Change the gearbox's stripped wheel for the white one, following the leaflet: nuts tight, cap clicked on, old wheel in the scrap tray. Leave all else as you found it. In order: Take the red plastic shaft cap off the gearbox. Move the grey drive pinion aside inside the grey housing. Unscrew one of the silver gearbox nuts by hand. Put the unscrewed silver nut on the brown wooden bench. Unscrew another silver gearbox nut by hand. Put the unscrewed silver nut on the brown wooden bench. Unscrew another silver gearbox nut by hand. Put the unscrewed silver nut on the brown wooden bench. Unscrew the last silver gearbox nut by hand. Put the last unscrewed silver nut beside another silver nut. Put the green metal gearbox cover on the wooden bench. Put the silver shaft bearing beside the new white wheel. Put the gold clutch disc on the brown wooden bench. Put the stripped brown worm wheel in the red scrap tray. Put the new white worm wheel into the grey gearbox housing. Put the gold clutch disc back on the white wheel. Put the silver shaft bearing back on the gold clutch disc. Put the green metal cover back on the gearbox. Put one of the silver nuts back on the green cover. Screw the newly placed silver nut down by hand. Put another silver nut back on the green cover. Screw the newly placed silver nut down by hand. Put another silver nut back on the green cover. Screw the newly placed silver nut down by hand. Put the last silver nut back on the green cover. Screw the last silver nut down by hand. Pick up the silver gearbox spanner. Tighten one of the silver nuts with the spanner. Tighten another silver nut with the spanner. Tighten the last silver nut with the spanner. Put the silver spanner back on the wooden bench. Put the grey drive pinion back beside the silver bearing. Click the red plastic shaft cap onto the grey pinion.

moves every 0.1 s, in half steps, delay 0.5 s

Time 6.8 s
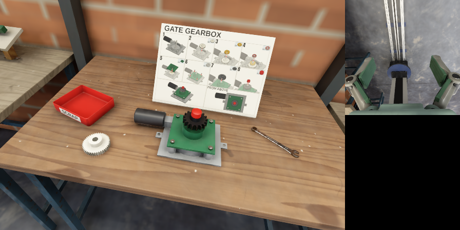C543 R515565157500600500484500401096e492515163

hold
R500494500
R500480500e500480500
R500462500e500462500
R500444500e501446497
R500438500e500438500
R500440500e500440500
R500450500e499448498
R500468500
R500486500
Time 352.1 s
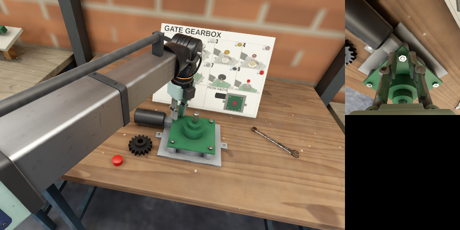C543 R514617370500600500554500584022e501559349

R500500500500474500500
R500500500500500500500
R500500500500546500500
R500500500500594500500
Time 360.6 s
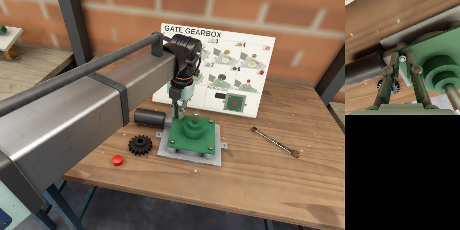C543 R514617370500600500567500426012e500560349

R499500498500658500500
R500500500500632500500
R498500501500586500500
hold
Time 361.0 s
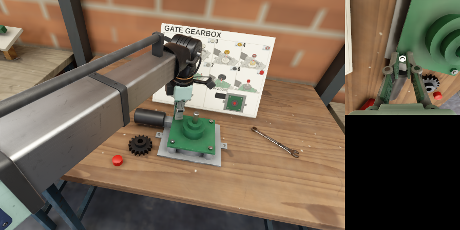C543 R514617370500600500498500400012e501560349

hold
hold
hold
R500500500501502502511
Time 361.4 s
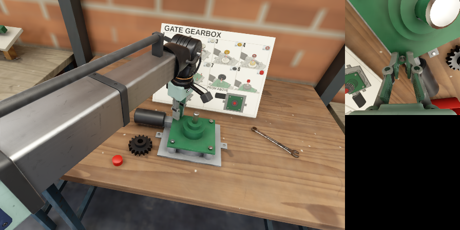C543 R514617370500600500431500428012e501560349

hold
hold
R500500500500500500500
R500498500
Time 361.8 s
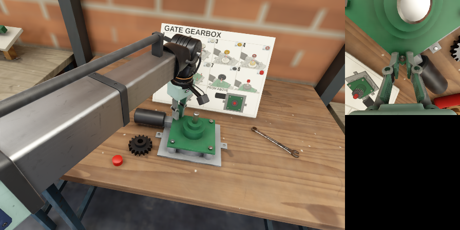C543 R514617370500600500427500432013e501560349

R500484500
R502464499500500500508
R510446498
R525434497
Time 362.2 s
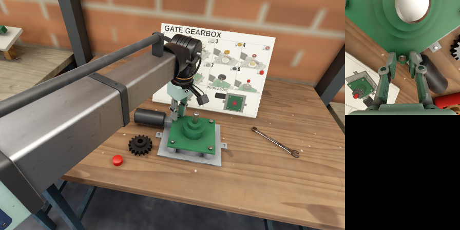C543 R514617370500600500426500433024e501560349

R561436497
R596446494500498500500
R628466491
R644486490
R652504492500498500500
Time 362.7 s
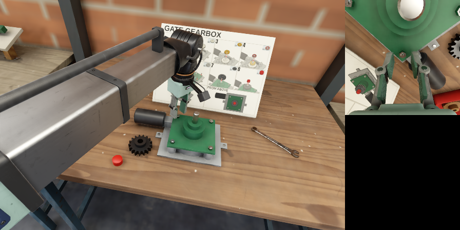C543 R515610370500600500426500432032e502554349

R655514492
R656524489499496498500
R656530489
R653536489
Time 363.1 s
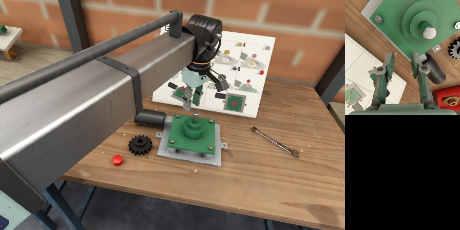C543 R529604369500600500427500432032e518548348

R651540490500498500500
R648544489
R642548491
R619548493
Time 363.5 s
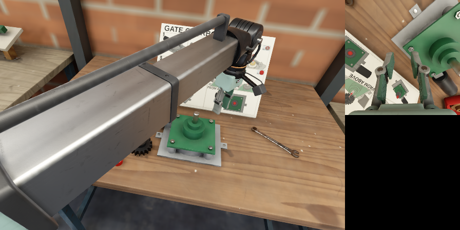C543 R554606367500600500428500431032e541550348

R590542493
R554526497501498497500
hold
hold
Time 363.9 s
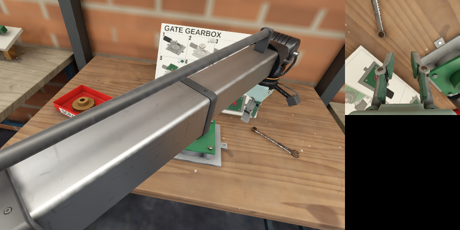C543 R578612365499600500428499430032e563556348

R503502501500500500500
R500502500
hold
R504514492500498500500
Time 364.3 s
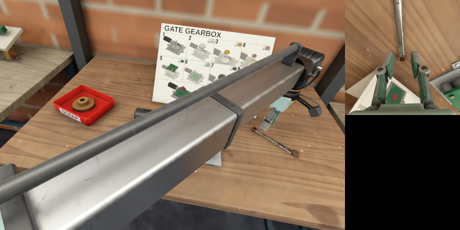C543 R592618364500600500429500430032e574561348

R514538481500494500500
R518554477500492500500
R515554483
R508542490
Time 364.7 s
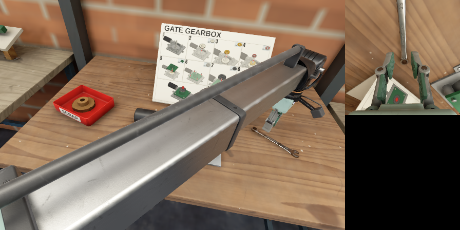C543 R593619364500600500429500430032e574561348

R502528496
R502518499500500500468
hold
hold
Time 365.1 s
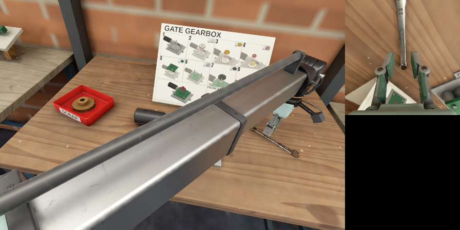C543 R595626362500600500431500427032e576567346

hold
hold
hold
R500494500
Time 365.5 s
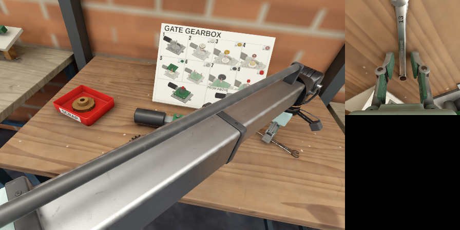C543 R595629361500600500432500427032e576571345

R499482498
R499472498500474500500
R499468498499430503500
R498466501501388504500
R497460502500362507500
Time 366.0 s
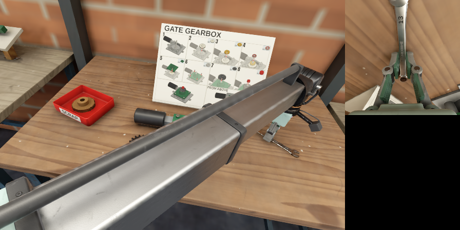C543 R595629361500600500431500427013e577570345

R493450505498352508500
R487440506498346508500
R481438511496344508500
R474438515495344506500
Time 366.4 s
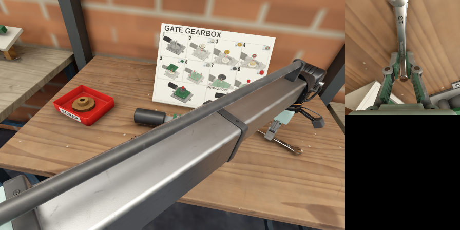C543 R595625361499600500448500415013e577566345

R468442520493344505500
R461450525492342503500
R453460528491342501500
R447468532492342498500
